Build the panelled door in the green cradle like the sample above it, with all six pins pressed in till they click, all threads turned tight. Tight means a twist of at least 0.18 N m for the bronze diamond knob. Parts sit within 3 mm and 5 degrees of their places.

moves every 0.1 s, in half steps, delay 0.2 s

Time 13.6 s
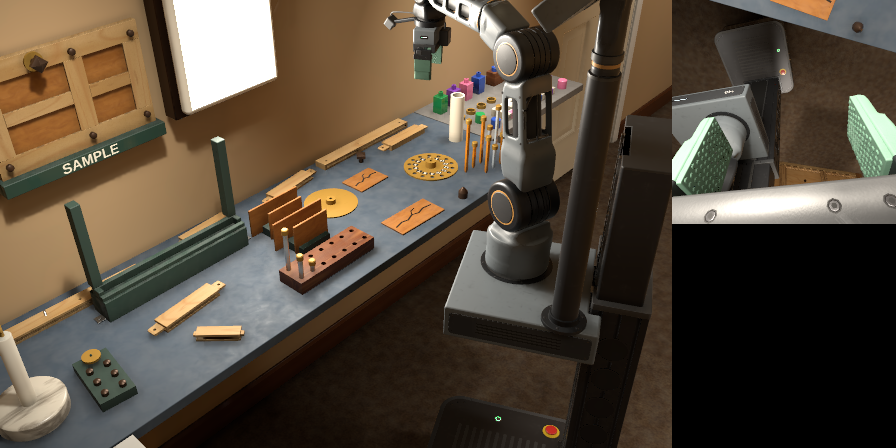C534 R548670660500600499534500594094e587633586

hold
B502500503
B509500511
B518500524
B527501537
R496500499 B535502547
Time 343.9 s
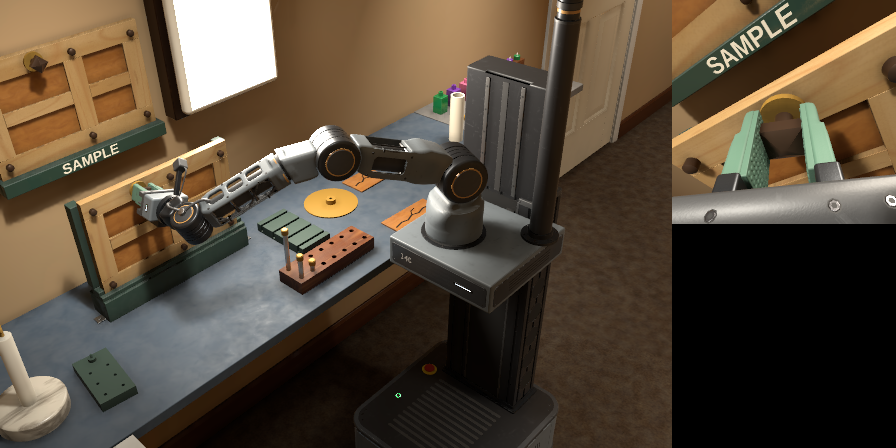C534 R380713606429499571566535566027e491688595

hold
hold
R500500500505500493500
R500500500534500466500
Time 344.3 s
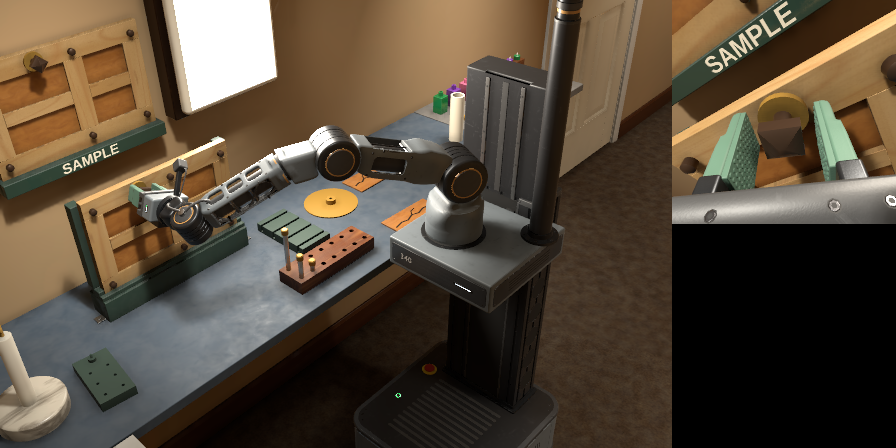C534 R380714606429500571566535566046e491688595

R500498500564500437500
R500500500579500423500
R500500500579500421500
R500500500579502421500
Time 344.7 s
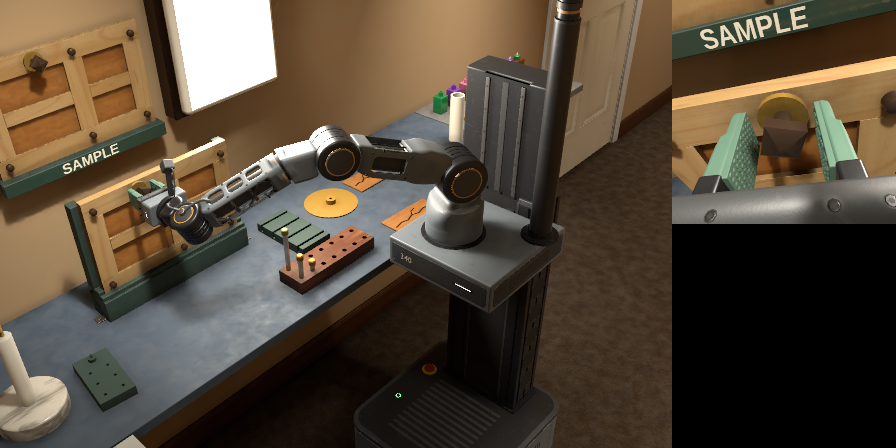C534 R380714606429500571569481569046e491687595

R500498500581500421500
R500500500583500420500
R500500500581500421500
R500502500579502421500
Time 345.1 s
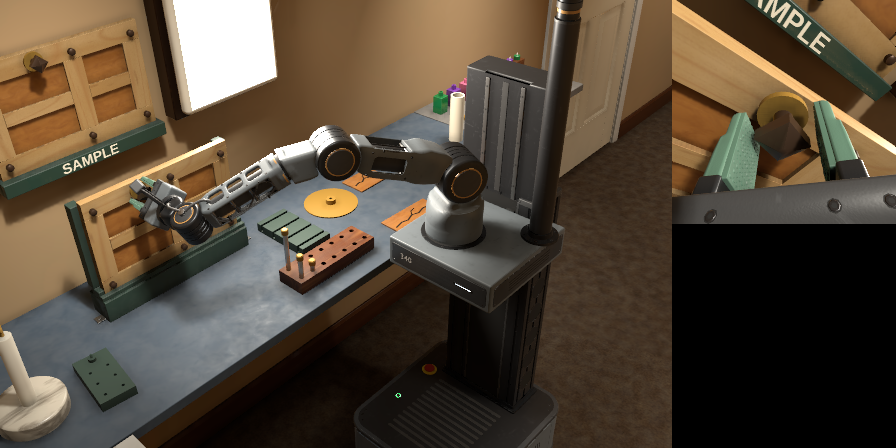C534 R380714606429499571537415536046e492687596

R500500500579500421500
R500500500581500421500
R500498500583500419500
R500500500583502419500
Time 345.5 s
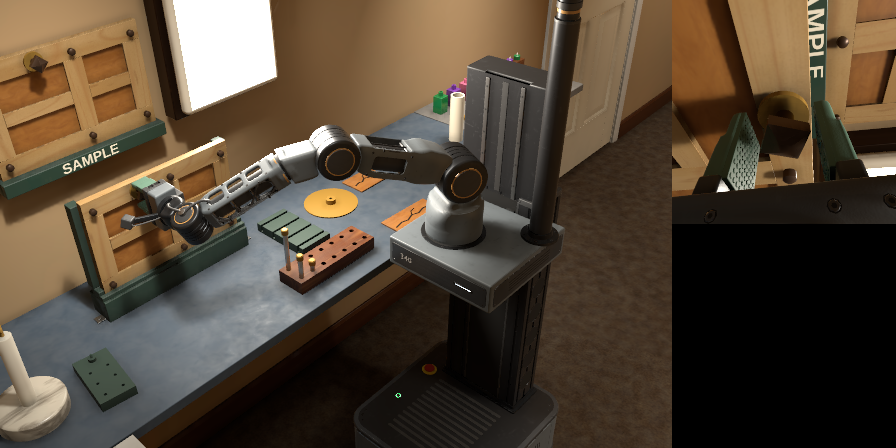C534 R380714606429499570481404480046e492687596

R500500500581500421500
R500502500581500421500
R500500500581500421500
R500500500581502419500
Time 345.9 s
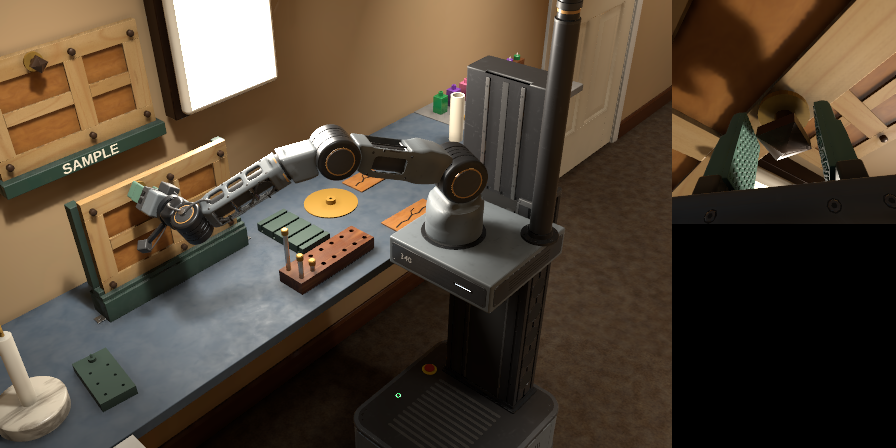C534 R380714606429500570437457436046e492687596

R500500500579500421500
R500500500579500421500
R500498500581500421500
R500500500583500419500
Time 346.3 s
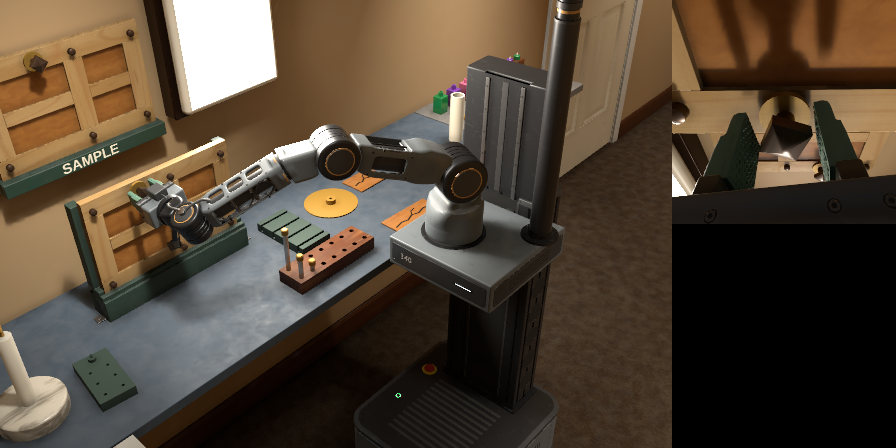C534 R380714606429500570435537434046e492687596

R500500500576500426500
R500500500547500453500
R500500500519500482500
hold
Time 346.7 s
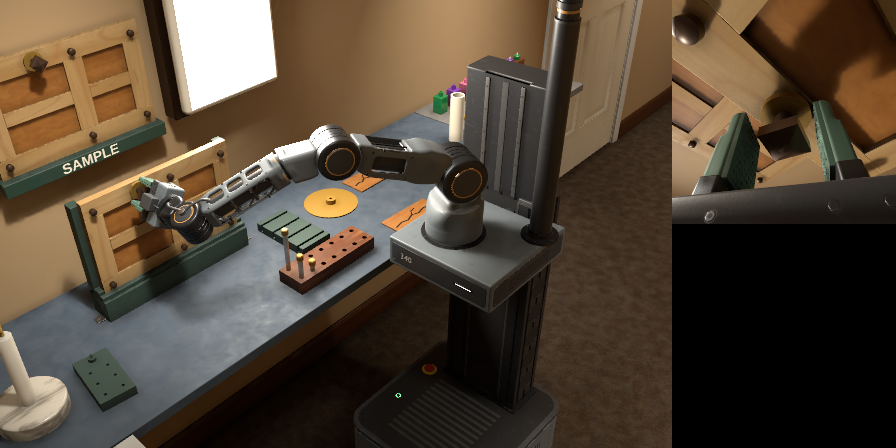C534 R380714606429500571466587466046e492687596

R500500500500500500460
R500500500498500500460
R500500500500500500460
hold
R500500500500500500462
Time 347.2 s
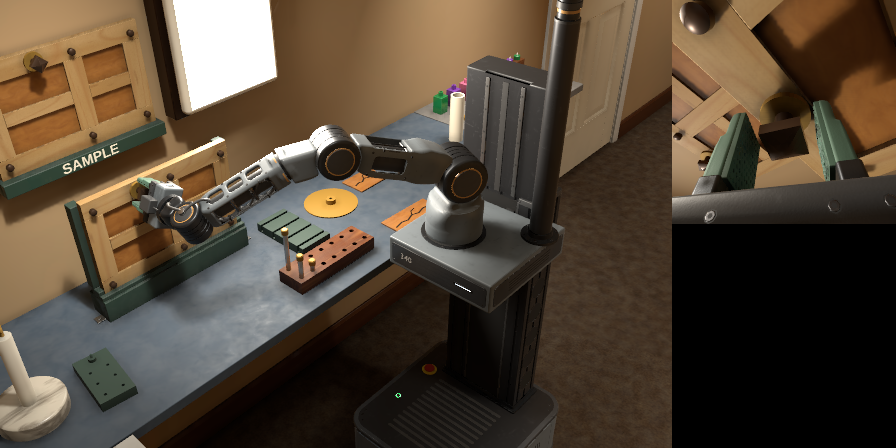C534 R380714606429501571469590468043e492687596

hold
R500498500493500508500
R500500500466500534500
R500498500438500563500
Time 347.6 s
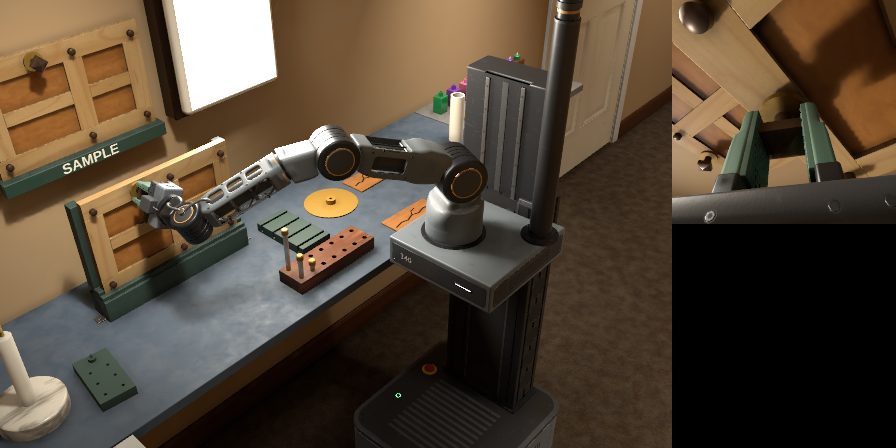C534 R379714606429500571469589468028e492687595

R500498500422500576500
R500498500419500579500
R502498500419500581500
R502498502419500581500
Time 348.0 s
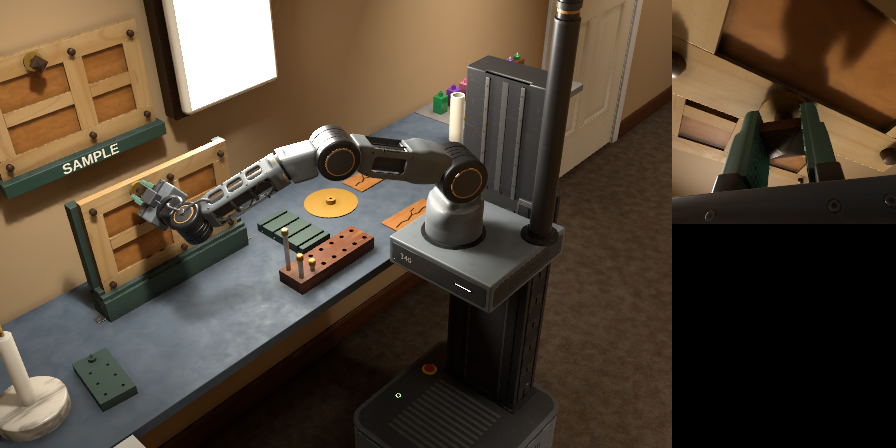C534 R379714606429501570437545436027e492687596

R500498502421500579500
R500498502419500581500
R500498500419502581500
R500500500417502581500
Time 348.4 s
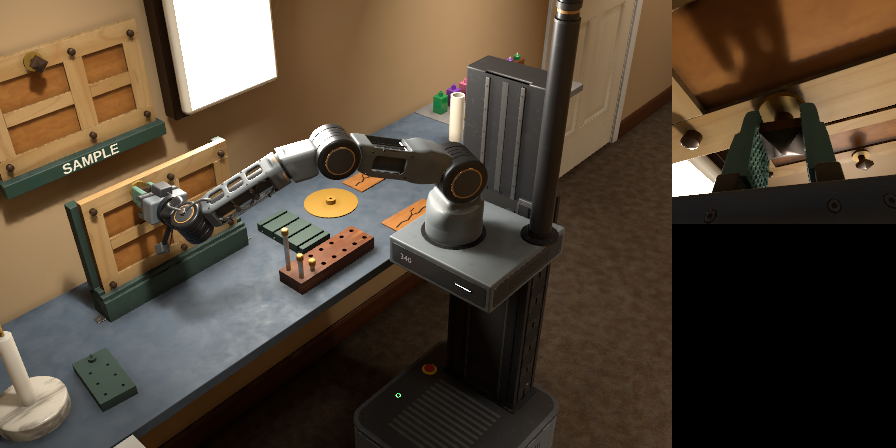C534 R379714606429500570435465433027e492687596

R500500502419500579500
R500500502419500581500
R502500502419502579500
R502500502419502577500
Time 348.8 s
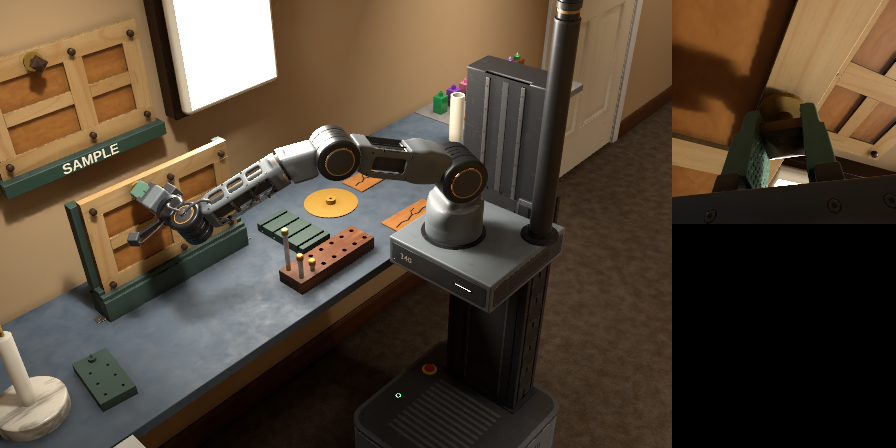C534 R379714606429499570469411468027e492687596

R500500502419500579500
R500500502417500580500
R500502500419500579500
R502502500417500580500
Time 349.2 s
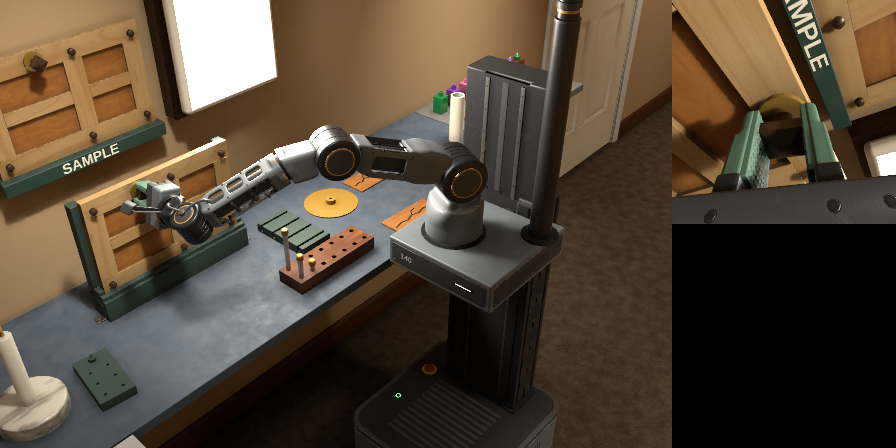C534 R379714606429499570526407525027e491687596

R502502500417500580500
R500502502419500577500
R500502502419500577500
R500502502422500574500
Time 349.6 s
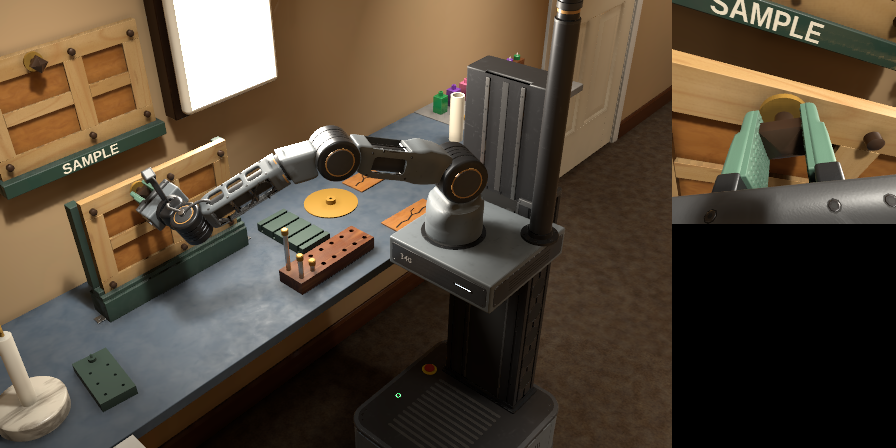C534 R379714606429499571569474568027e491688595

R500502500449500548500
R500502500
hold
hold
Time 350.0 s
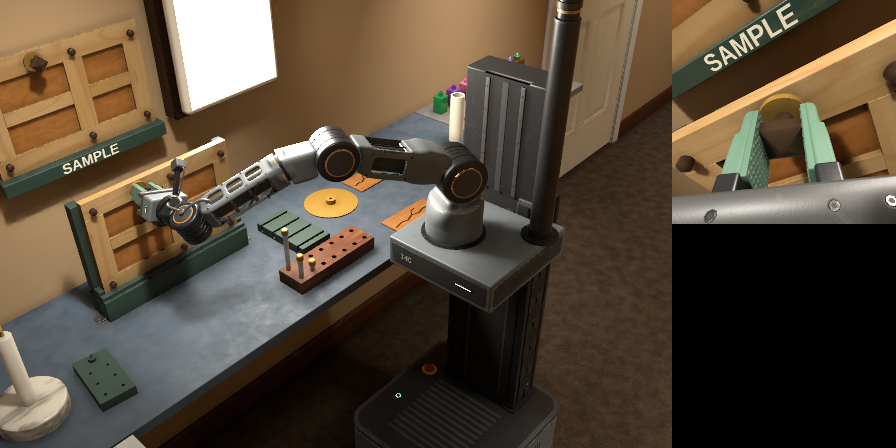C534 R379714606430499571567533566027e491688595

R500502502500500498518
hold
hold
R500502500
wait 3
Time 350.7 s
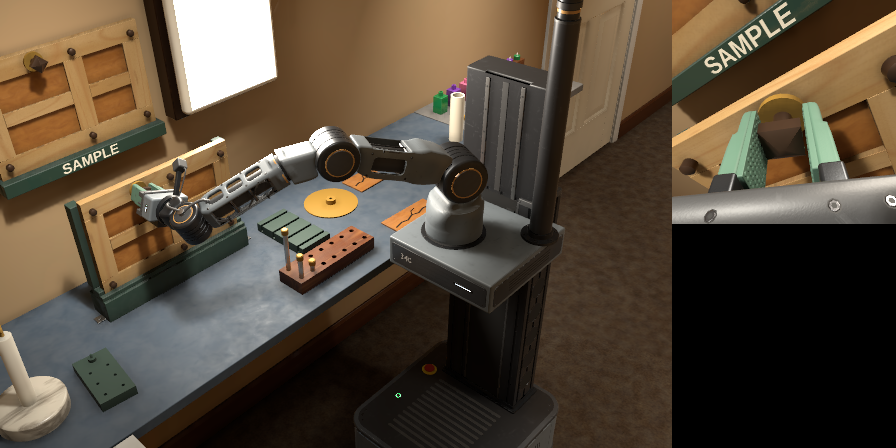C534 R379714606430500571567535566040e491688596

hold
R500498500519500484500
R500498500549500452500
R500500500573500429500
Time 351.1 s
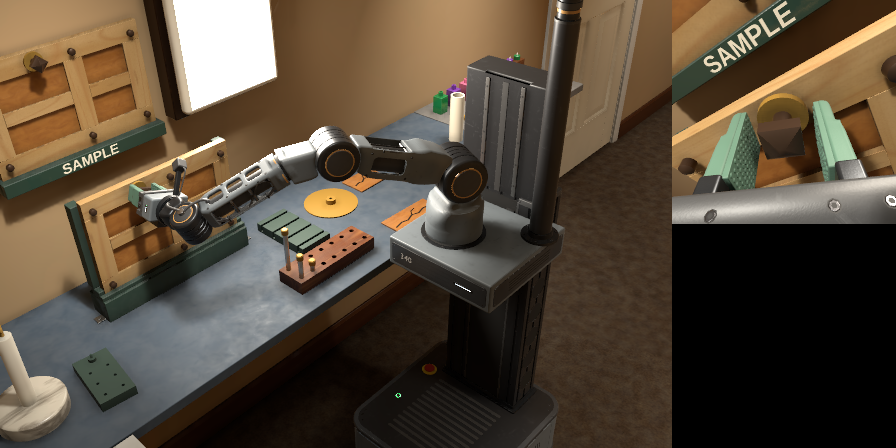C534 R379714606430500571567533566045e491688596

R500500500579500421500
R500500500581500421500
R500500500581500421500
R500500500581500419500
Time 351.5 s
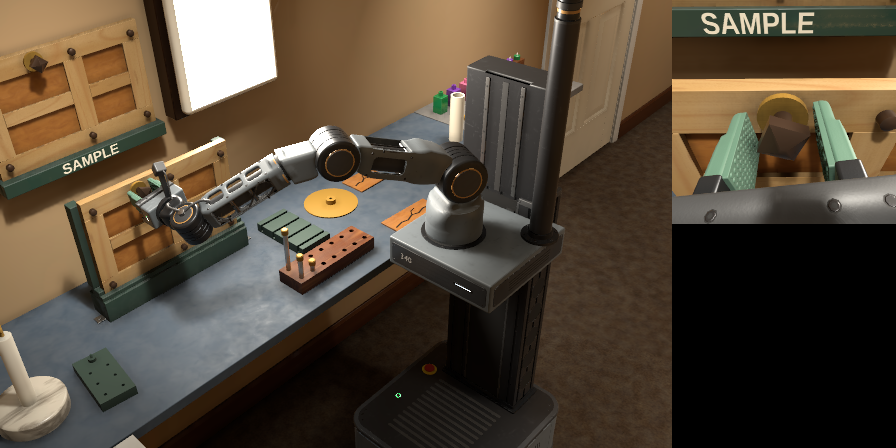C534 R379714606429499571566462565045e491688596

R500500500581502419500
R500500500579502421500
R500500500581500421500
R500500500581500421500
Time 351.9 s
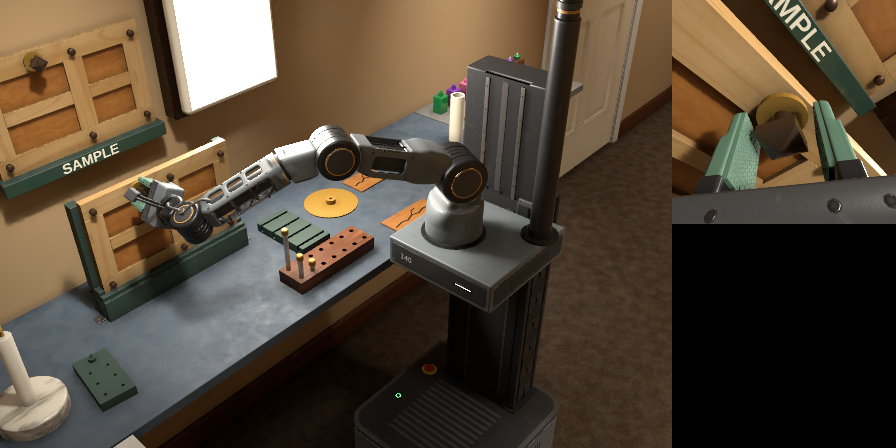C534 R379714606429500571531410530045e491687596

R500500500581500421500
R500500500583500419500
R500500500583500419500
R500500500581500419500
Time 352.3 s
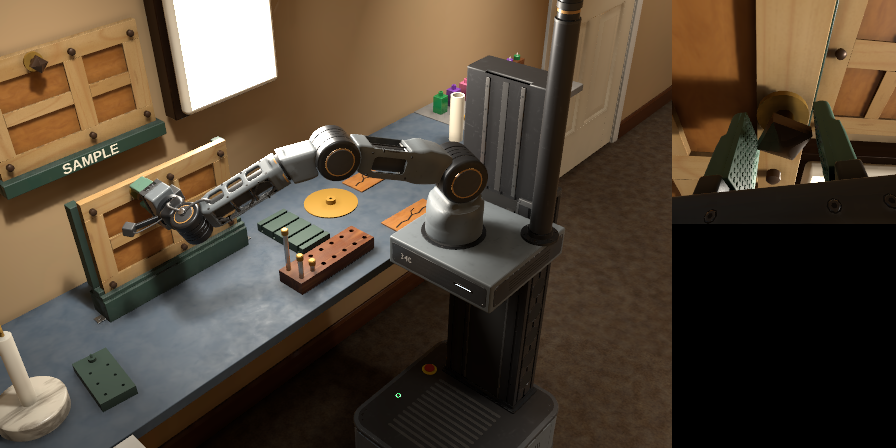C534 R379714606429500570467412466045e491687596

R500500500581500419500
R500498500581500421500
R500500500581500423500
R500502500583500420500
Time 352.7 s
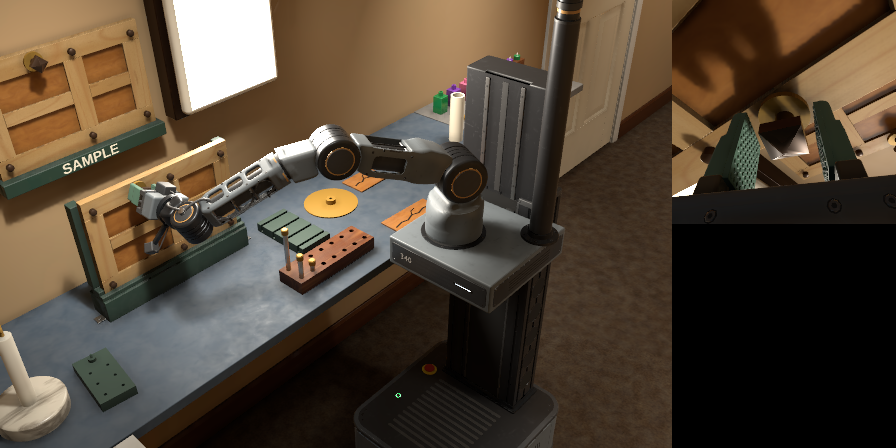C534 R379714606429500570432476431045e492687596

R500500500581500421500
R500498500581502421500
R500500500581502419500
R500502500562500437500
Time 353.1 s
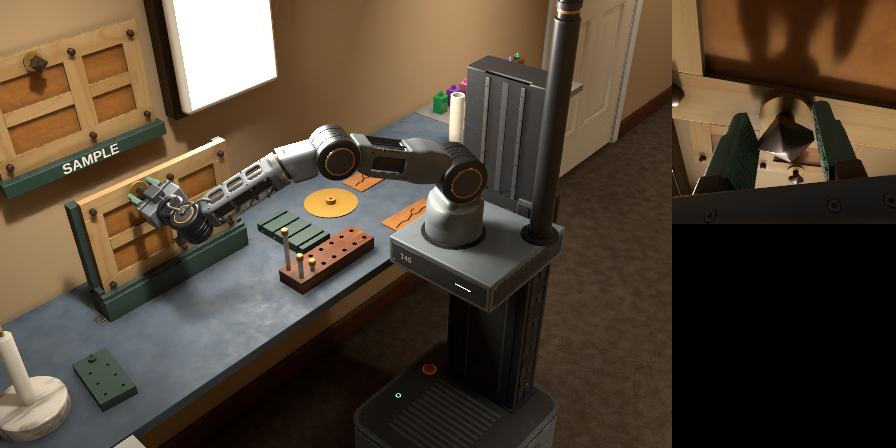C534 R379714606429500570442557441045e491687596

R500500500530498469500
R500498500508500492500
hold
R500500498500500500460
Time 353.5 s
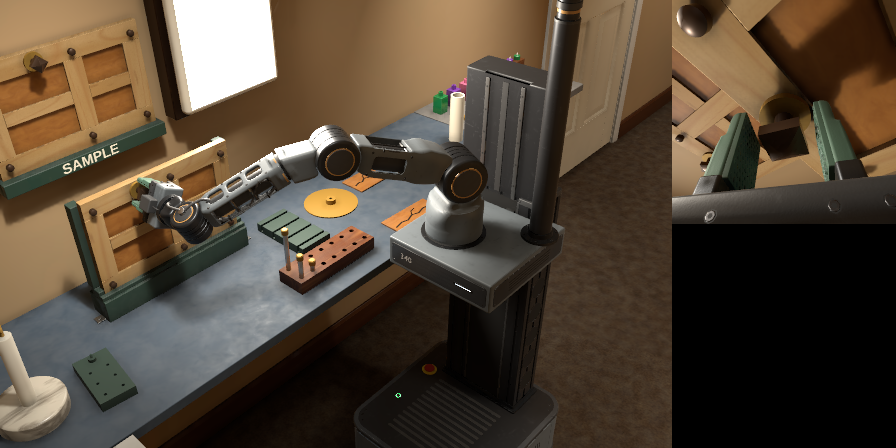C534 R379714606429500571469589468045e491687596

R500500500500500500460
R500500500500500500460
hold
R500500500500500500460
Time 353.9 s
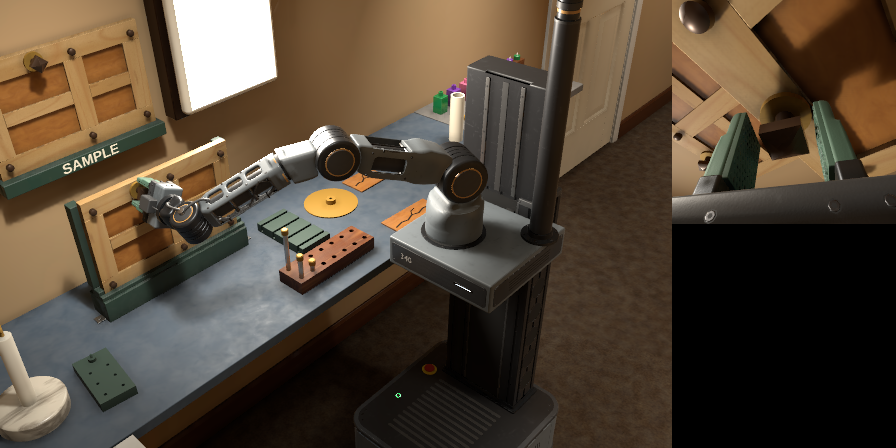C534 R379714606429500571469590469045e491688596

R502500500500500500466
hold
hold
R500500500481500518500
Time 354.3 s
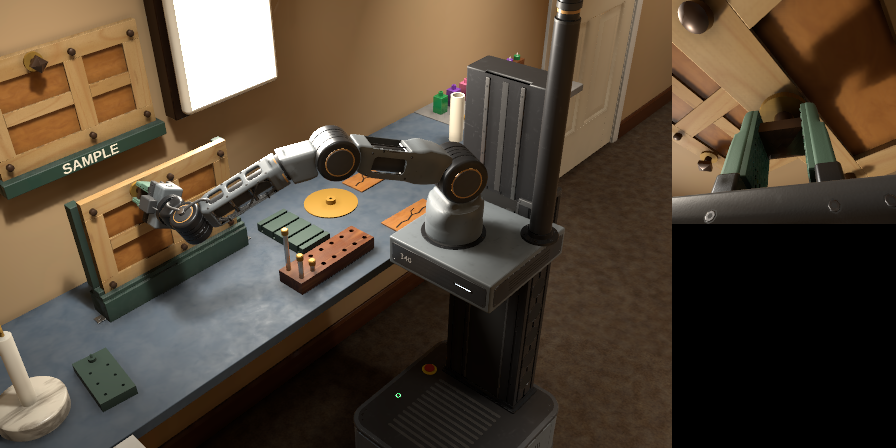C534 R379714606429500571469590469028e491688596

R500500500449500550500
R500500502427500571500
R500500502421500579500
R500500502419500581500
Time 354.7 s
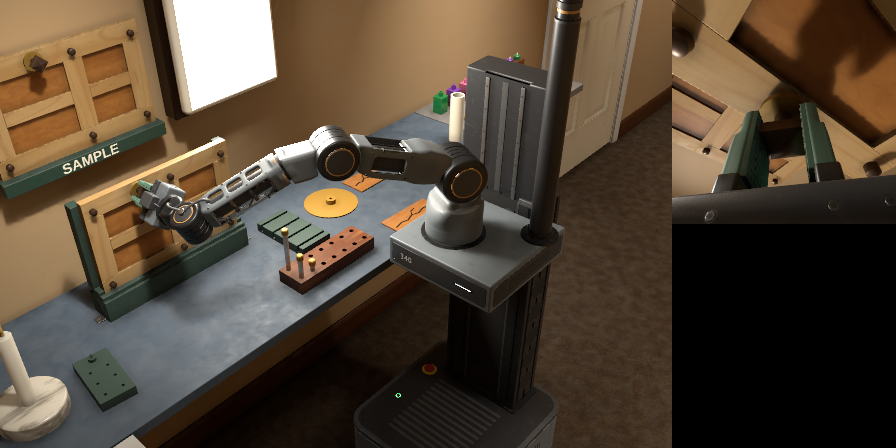C534 R379714606429500571450570450027e491688596

R500500500419500579500
R500498500419500579500
R500498500419500579500
R500498502419500581500
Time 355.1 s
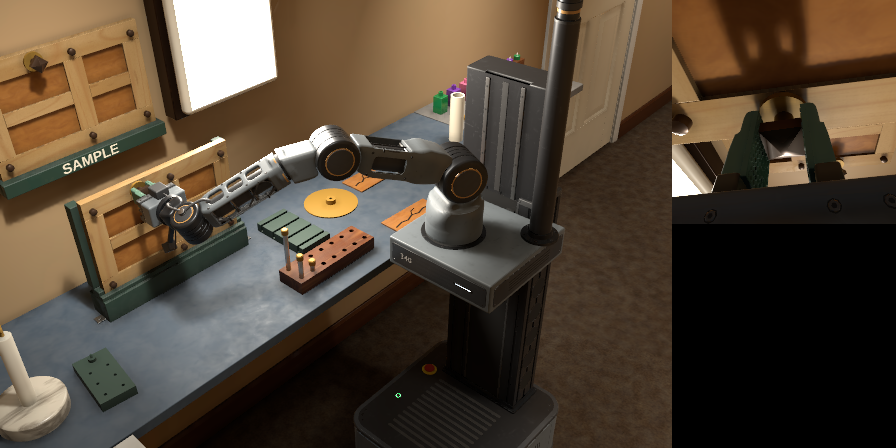C534 R379714606429500570430495429027e491687596

R500498502419500581500
R500500502417500581500
R500500500417500580500
R502500502419500579500
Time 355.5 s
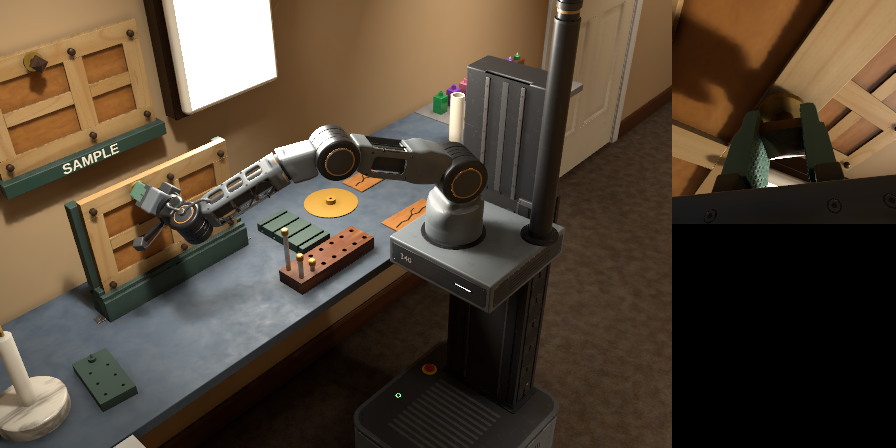C534 R379714606429500570462416461027e491687596

R502500502417502581500
R500500502417502581500
R500500500419500579500
R500500502419500579500
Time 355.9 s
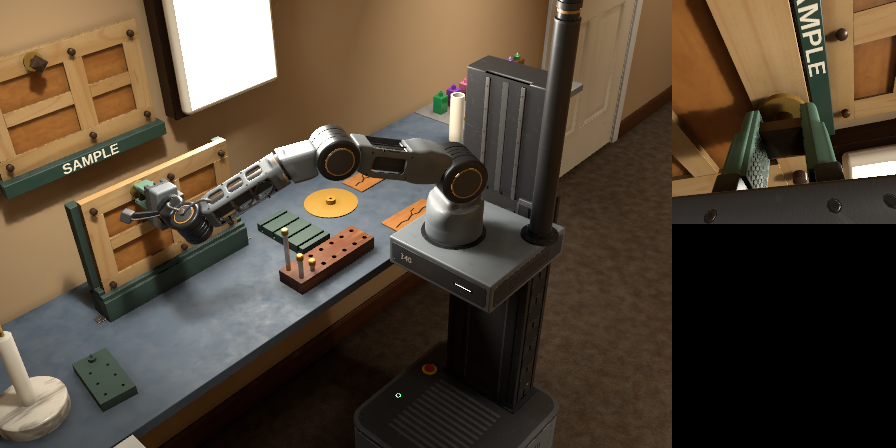C534 R379714606429499570519404518027e491688596

R500500502419500579500
R500500500419500579500
R500500500419500579500
R500500502421500577500
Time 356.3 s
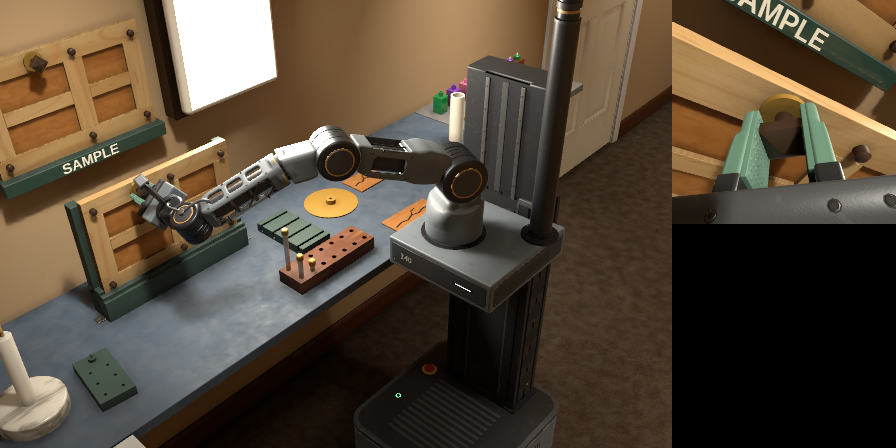C534 R379714606429499570560446559027e491688596

R502500502419500579500
R500500502436500563500
R500502500468500530500
hold
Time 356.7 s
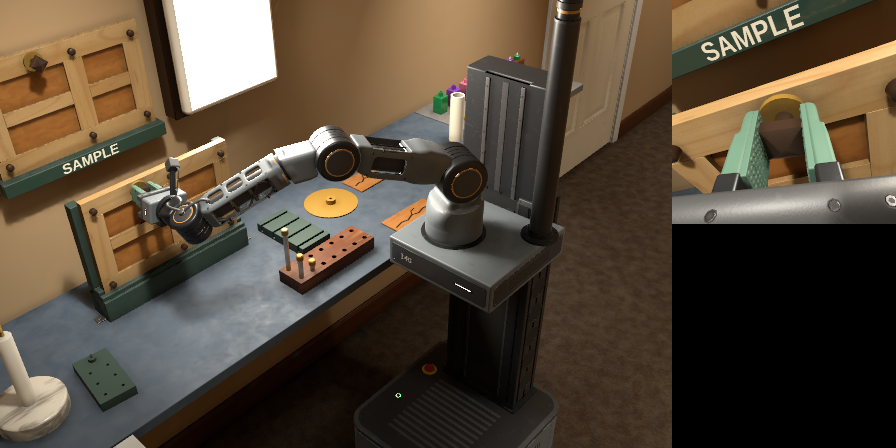C534 R379714606429499571569524569027e491688596

hold
R500500500500500500518
hold
hold
hold
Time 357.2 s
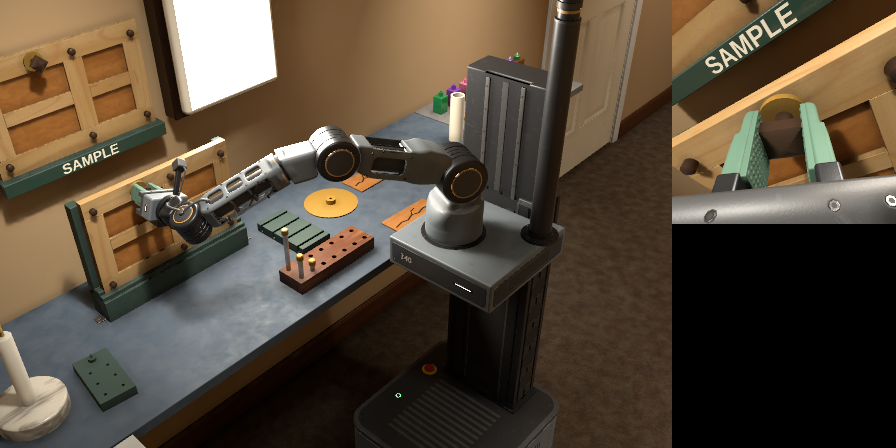C534 R379714606429499571566535566028e491688596

hold
R500500500
R500500500505500495500
R500500500532500468500
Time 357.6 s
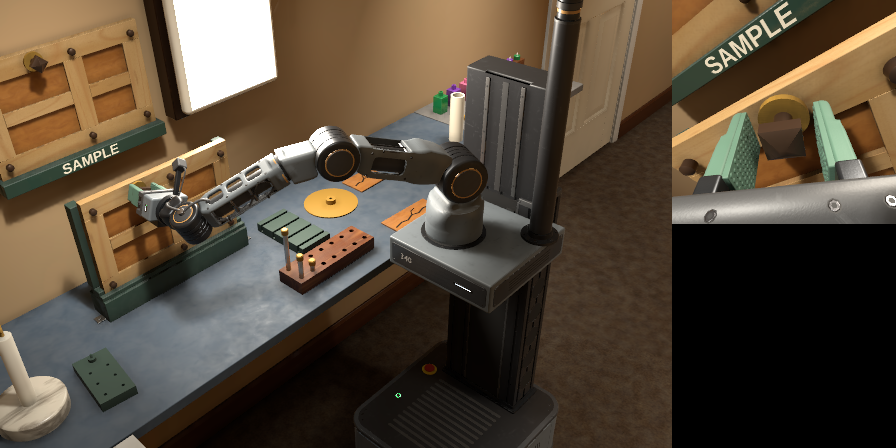C534 R379714606429500571566535566045e491688596

R500500500559500442500
R500500500573500429500
R500500500576502426500
R500500500576502426500
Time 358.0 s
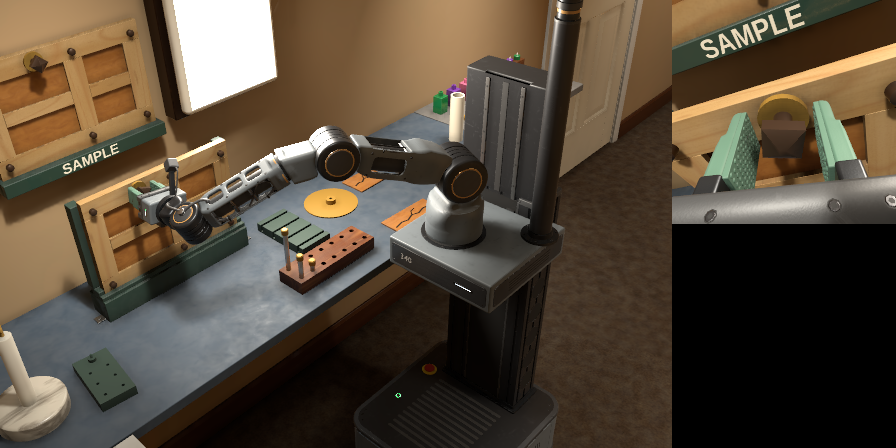C534 R379714606429500571571495571045e491688596

R500500500576500424500
R502498500576500424500
R502498500576500424500
R500500500576500426500
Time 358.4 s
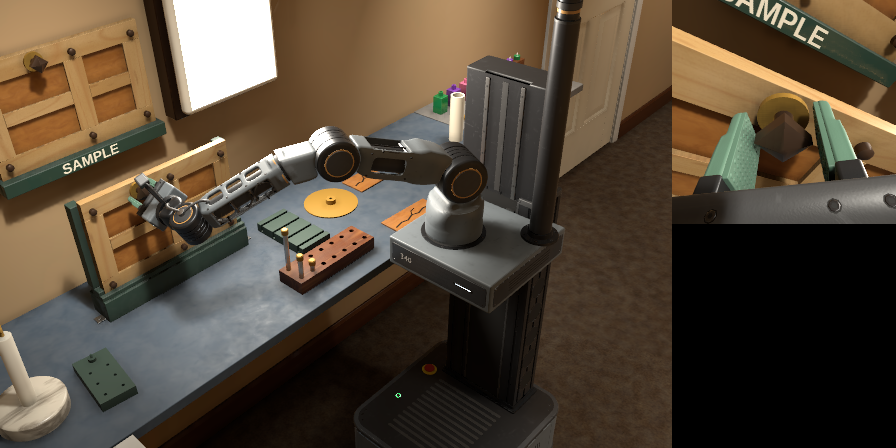C534 R379714606429499571552433552045e491688596

R498500500576500426500
R500500500578502424500
R500500500576502426500
R500500500574500427500
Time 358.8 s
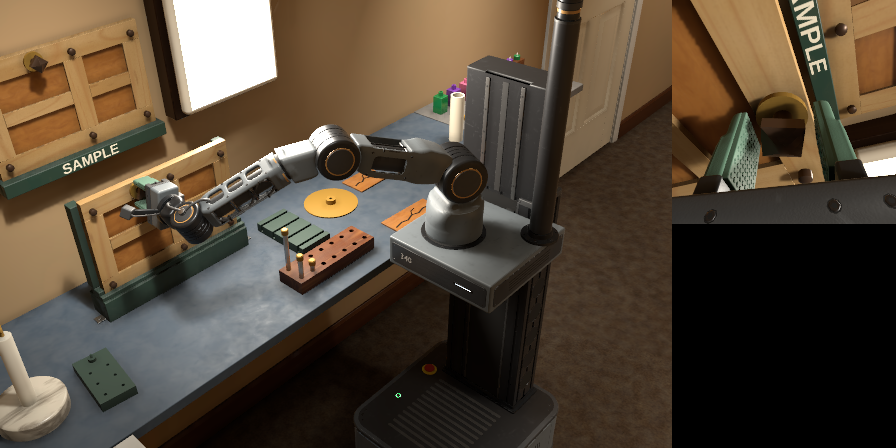C534 R379714606429500570496400496045e491688596

R500500500576500426500
R500500500576500424500
R500502500571500429500
R500500500546500455500
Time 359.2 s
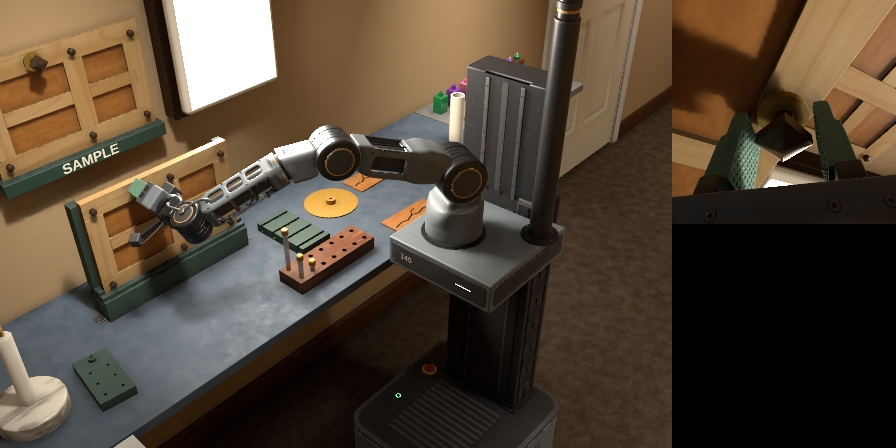C534 R379714606429499570453426452045e491687596

hold
hold
R500500500500500500460
R500500500500500500460
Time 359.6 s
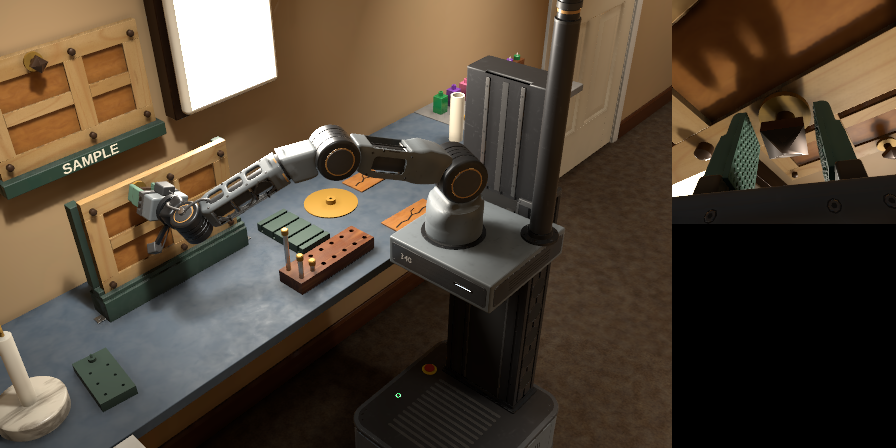C534 R379714606429500570434466433045e491687596

R500500500500500500460
hold
hold
R500500500500500500461
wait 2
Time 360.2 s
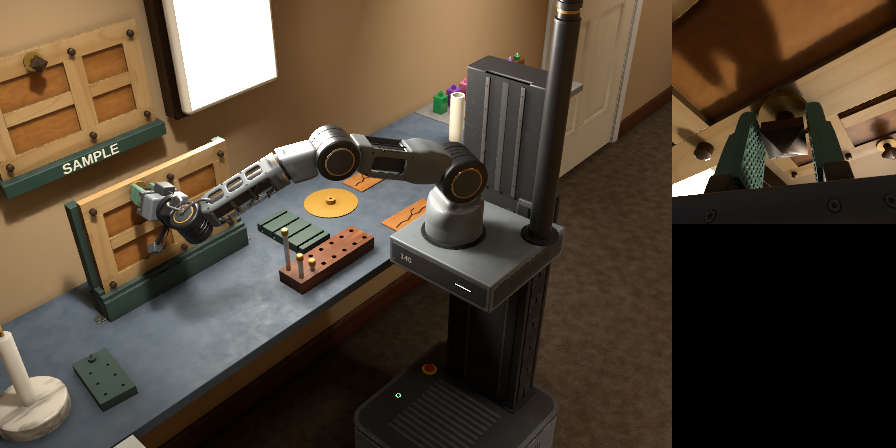C534 R379714606429500570434466433028e491687596

R500500500495500505500
R500500500468500532500
R500500502439500560500
R500500502426500573500
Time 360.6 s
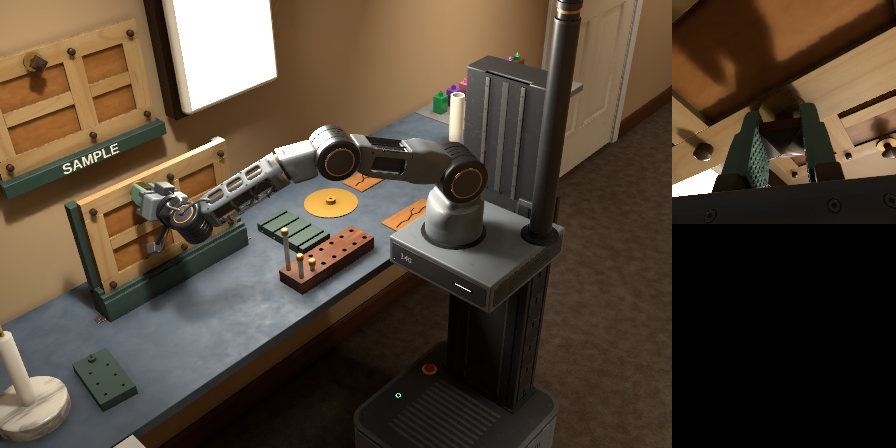C534 R379714606429500570436460435027e491688596

R500500502422500576500
R500500502422500576500
R500500502421500577500
R500500502422502574500
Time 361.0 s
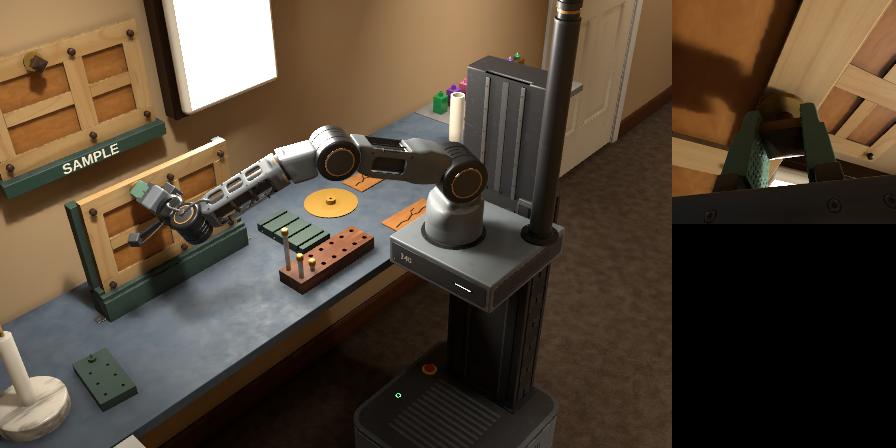C534 R379714606429499570467412465027e491688596

R500500502422502574500
R500500502421502577500
R500500502426502572500
R500500502453502545500
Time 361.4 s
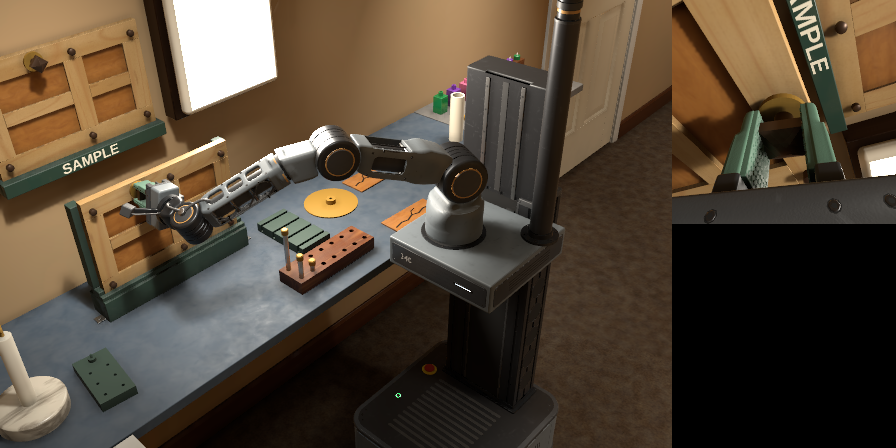C534 R379714606429499570528408527027e491688596

hold
hold
hold
R500500502498502502518
